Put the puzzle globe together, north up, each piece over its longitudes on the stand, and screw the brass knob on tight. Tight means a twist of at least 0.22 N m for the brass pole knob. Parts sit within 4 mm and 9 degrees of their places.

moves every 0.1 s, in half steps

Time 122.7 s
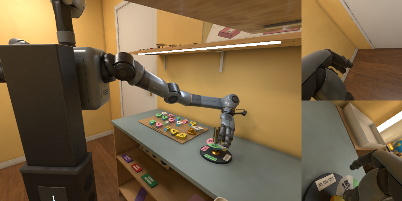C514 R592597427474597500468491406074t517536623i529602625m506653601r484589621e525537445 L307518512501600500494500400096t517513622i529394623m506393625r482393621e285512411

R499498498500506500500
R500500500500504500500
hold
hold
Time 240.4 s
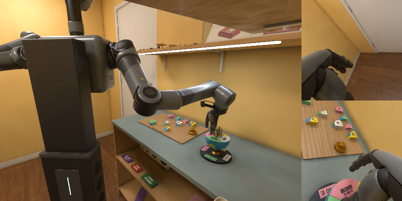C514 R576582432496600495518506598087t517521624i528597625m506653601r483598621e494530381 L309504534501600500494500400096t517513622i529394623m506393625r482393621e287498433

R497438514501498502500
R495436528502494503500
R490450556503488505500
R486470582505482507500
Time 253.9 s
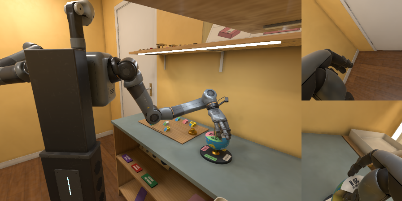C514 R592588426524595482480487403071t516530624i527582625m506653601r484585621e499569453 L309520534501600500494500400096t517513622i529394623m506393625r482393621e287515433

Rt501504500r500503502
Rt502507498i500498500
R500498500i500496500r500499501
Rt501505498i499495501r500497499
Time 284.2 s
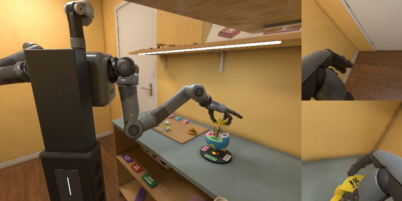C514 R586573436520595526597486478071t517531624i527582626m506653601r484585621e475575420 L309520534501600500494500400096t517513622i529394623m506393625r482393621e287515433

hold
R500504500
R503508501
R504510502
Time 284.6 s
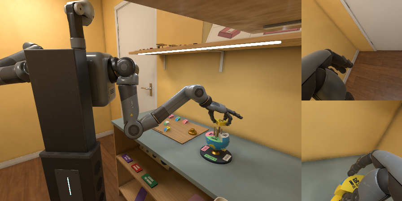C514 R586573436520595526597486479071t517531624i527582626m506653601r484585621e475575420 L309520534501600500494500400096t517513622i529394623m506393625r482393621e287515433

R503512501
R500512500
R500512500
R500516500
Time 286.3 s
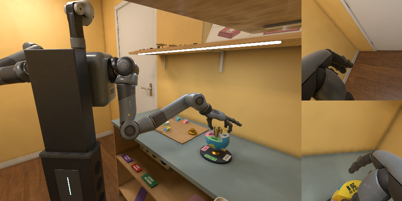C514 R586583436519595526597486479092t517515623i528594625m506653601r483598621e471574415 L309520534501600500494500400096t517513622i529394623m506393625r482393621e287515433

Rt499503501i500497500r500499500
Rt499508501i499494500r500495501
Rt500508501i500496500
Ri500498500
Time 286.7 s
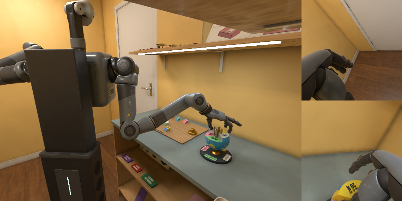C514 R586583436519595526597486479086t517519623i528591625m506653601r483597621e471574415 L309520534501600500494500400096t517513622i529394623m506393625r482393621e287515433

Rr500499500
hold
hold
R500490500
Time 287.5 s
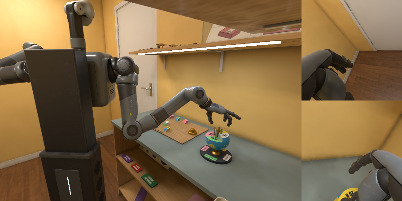C514 R585574439518595527598486485084t517521624i528590625m506653601r483596621e474574413 L309520534501600500494500400096t517513622i529394623m506393625r482393621e287515433

R479460565498464501500
R471476595497448502500
R462494618497436502500
R460508625496432501500
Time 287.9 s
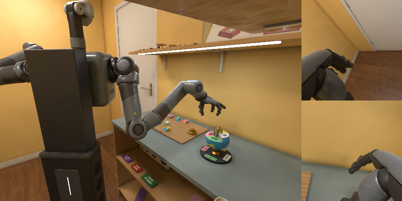C514 R578570461505596529596487526084t517521624i528590625m506653601r483596621e480572411 L309520534501600500494500400096t517513622i529394623m506393625r482393621e287515433

R460518625497430499500
R461530627498430501500
R461540627498432501500
R461546627497434499500
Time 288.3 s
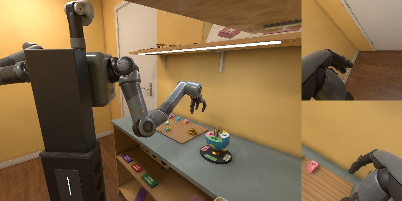C514 R568577489491597524570489571084t517521624i528590625m506653601r483596621e489570412 L309520534501600500494500400096t517513622i529394623m506393625r482393621e287515433

R460548625497434499500
R460550625497434499500
R460550625499434498500
R459550628501434497500e559486578
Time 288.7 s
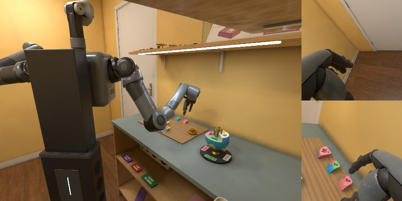C514 R559588516481597515526490596084t517521624i528590625m506653601r483596621e502568422 L309520534501600500494500400096t517513622i529394623m506393625r482393621e287515433

R461548627499434496500e556480595
R461548627498434497500e554472606
R460548625499436496500e546464619
R463542615501442497500
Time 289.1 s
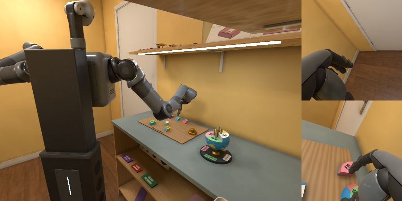C514 R549598543479598503476492597084t517521624i528590625m506653601r483596621e513562445 L309520534501600500494500400096t517513622i529394623m506393625r482393621e287515433

R469534596501450497500
R479524568502464496500
R487514541502478496500
R494506519
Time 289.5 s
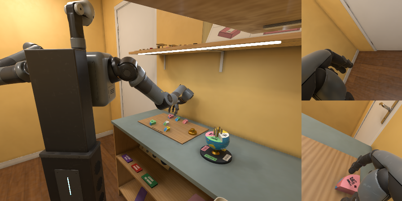C514 R545603556481598498453492588084t517521624i528590625m506653601r483596621e516553465 L309520535501600500494500400096t517513622i529394623m506393625r482393621e287515433

R499500506500498500500
hold
hold
R496506508
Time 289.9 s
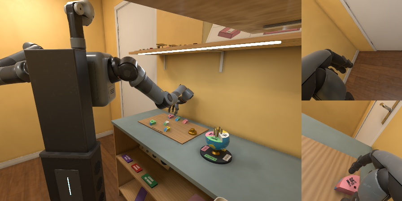C514 R545603556481598498453492588084t517521624i528590625m506653601r483596621e516552466 L309520534501600500494500400096t517513622i529394623m506393625r482393621e287515433

R491512518
R486522529
R484528533
R489532522
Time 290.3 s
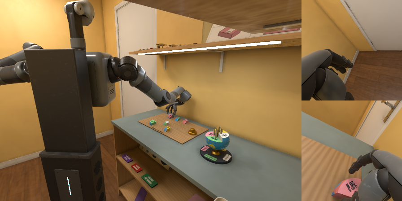C514 R542609562481598498453492588084t517521624i528590625m506653601r483596621e514550472 L309520534501600500494500400096t517513622i529394623m506393625r482393621e287515433

R495532511
R499524503
R501516502
R500508500
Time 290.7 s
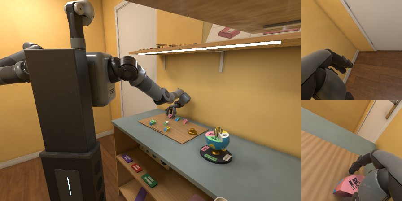C514 R542613563481598498453492588084t517521624i528590625m506653601r483596621e513549476 L309520534501600500494500400096t517513622i529394623m506393625r482393621e287515433

hold
Rt499500500
Rt499501500
Rt500493500i499493500r501493500
Rt500505500i499491500r501489500
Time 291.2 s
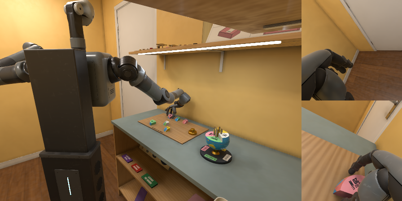C514 R541613563481598498453492588083t517520623i527586625m506653601r483592621e513549476 L309520534501600500494500400096t517513622i529394623m506393625r482393621e287515433

Rt500511500r501491500
Rt500518499
Rt501519498
Rt501515497i500497500
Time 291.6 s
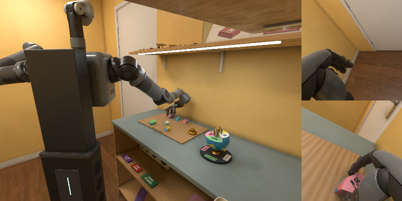C514 R542613563481598498453492588070t516532624i527585625m506653601r484586621e513549476 L309520534501600500494500400096t517513622i529394623m506393625r482393621e287515433

Rt502509497i499493500r500498500
Rt502503497i499488499r500497500
Rt502497497i499484499r500496500
Rt502493497i499484498r500496501
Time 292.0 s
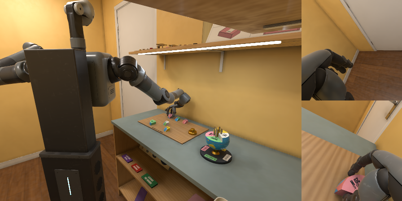C514 R541613563481598499453492588073t517527622i527581625m506653601r484583621e513549476 L309520534501600500494500400096t517513622i529394623m506393625r482393621e287515433

Rt502492498i499484498
Rt501496500r500501501
hold
R500500500500502500500
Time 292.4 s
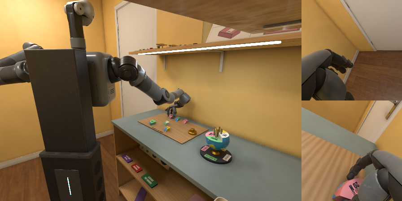C514 R541613563481598498453492588078t517518622i526572624m506653601r484583622e513549476 L309520534501600500494500400096t517513622i529394623m506393625r482393621e287515433

R496500498500506500500
R491502494500512500500t498504500i501512501r500503499
R485502489500518500500t497504500i502516501r500504498
R480500485500524500500t496504500i502516501r499505497
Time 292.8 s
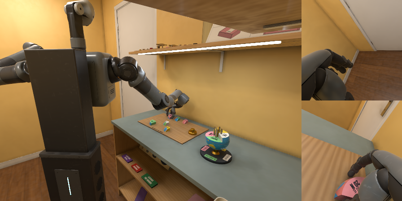C514 R539613561481598500463492593081t515521622i527584625m506653601r484586621e512555469 L309520534501600500494500400096t517513622i529394623m506393625r482393621e287515433

R482500488500522500500i501507500r500502499
R487500492500516500500t500501501i500497500r500499501
Rt503501501i499494500r500497501
R497500499i499494500
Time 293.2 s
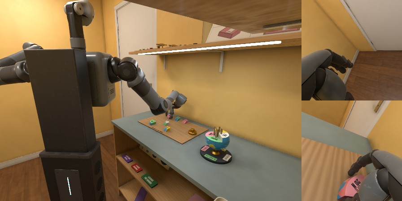C514 R537613560481598502472492596080t515522623i527583625m506653601r484586621e509560462 L309520534501600500494500400096t517513622i529394623m506393625r482393621e287515433

Rt505501501
hold
Rt503501501i500499500
R500500500i500498500
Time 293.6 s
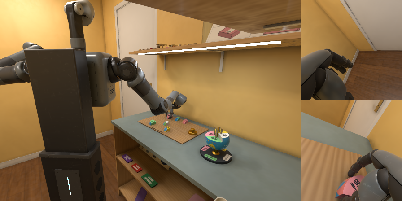C514 R537613560481598502472492596078t518523624i527582625m506653601r484585620e509560462 L309520534501600500494500400096t517513622i529394623m506393625r482393621e287515433

Rt499502501i500497500
Rt497503501
R500504500t495503500
R503506501t494503499i500499499r500500501
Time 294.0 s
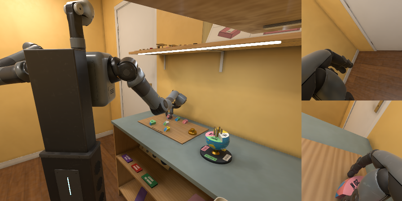C514 R537613560481598502472493596076t516524625i527580625m506653601r484585620e509560462 L309520534501600500494500400096t517513622i529394623m506393625r482393621e287515433

Rt494503499r500499501
Ri500500499r500499502
Rt499501500i500501500r500498501
Rt503500500i500502501
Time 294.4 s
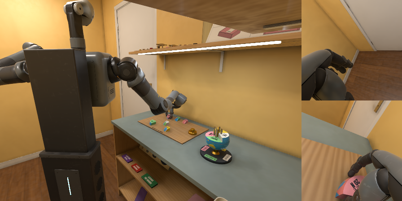C514 R537613560481598502472493596075t513525625i527581624m506653601r484585622e509560462 L309520534501600500494500400096t517513622i529394623m506393625r482393621e287515433

Rt508488499i501512500r499509500
Rt512494499i502516499r499516499
Rt512495499i501514498
Rt507498500i500502499r500503499
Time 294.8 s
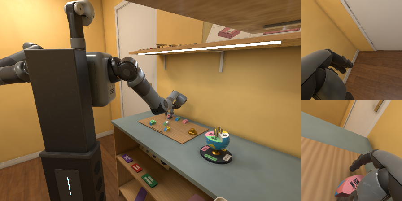C514 R537613560481598502472493596089t525520623i528597623m506653601r483599621e509560462 L309520534501600500494500400096t517513622i529394623m506393625r482393621e287515433

Rt498498499i500496500r500497500
Rt491498499i499494501r500496501
Rt491497499
Rt494498499
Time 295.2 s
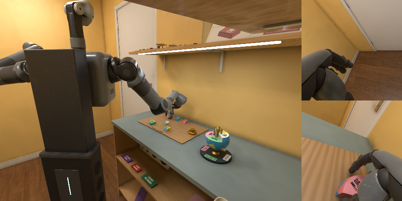C514 R537614560481598502472493596087t518518622i528591624m506653601r483595622e509560462 L309520534501600500494500400096t517513622i529394623m506393625r482393621e287515433

Rr500499500
Rt498499499
hold
Rt498499499
Rt499500499
Rt501504502i500500501r500501499
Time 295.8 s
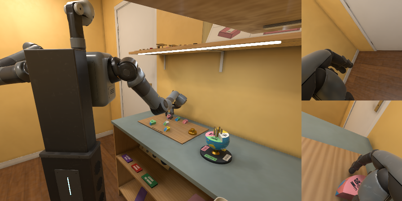C514 R537614560481598502472493596088t516517621i528590624m506653601r483594622e509560462 L309520534501600500494500400096t517513622i529394623m506393625r482393621e287515433

Rt502508503
Rt503508503
Rt502506501i500499500
hold
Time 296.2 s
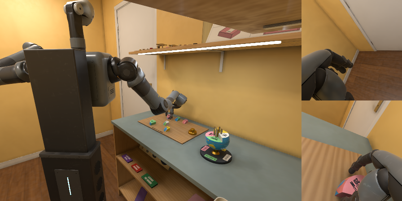C514 R537613560481598502472493596082t518523624i528590625m506653601r483595621e509560462 L309520534501600500494500400096t517513622i529394623m506393625r482393621e287515433

Rt500502500
Rt499502500
Rt498502499
Rt497502499
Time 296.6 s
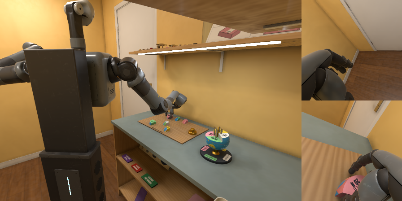C514 R537613560481598502472493596080t517524624i527590625m506653601r483595621e509560462 L309520534501600500494500400096t517513622i529394623m506393625r482393621e287515433

Rt497502499
hold
Rt499500500
Rt501500500
R500502500501500502500t503499501
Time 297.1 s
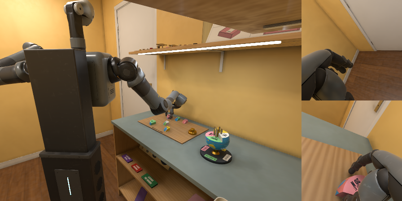C514 R537613560481598502472493596079t515526623i527590625m506653601r483595621e509560462 L309520534501600500494500400096t517513622i529394623m506393625r482393621e287515433

R500500500498500508500t505499501
R500500500496500512500t506499501
R501500502496500512500
R501498502498498511500t501500500
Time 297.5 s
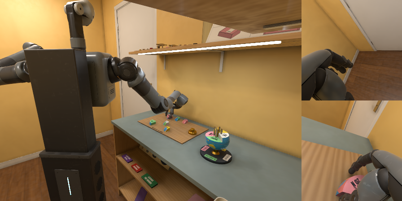C514 R537613560474597500473492596080t521525624i527590625m506653601r483595621e510558465 L309520534501600500494500400096t517513622i529394623m506393625r482393621e287515433

Rt497501500
R500498500499500503500t496501499
hold
hold
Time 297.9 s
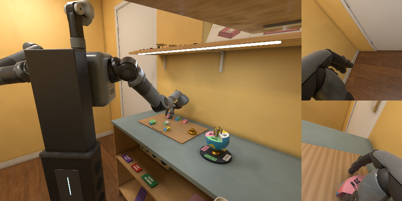C514 R537613560471596499472492596079t518526623i527590625m506653601r483595621e510557466 L309520534501600500494500400096t517513622i529394623m506393625r482393621e287515433

R501498502500498500500
R504498502500496500500
R505498504500496500500
R504498502500496500500
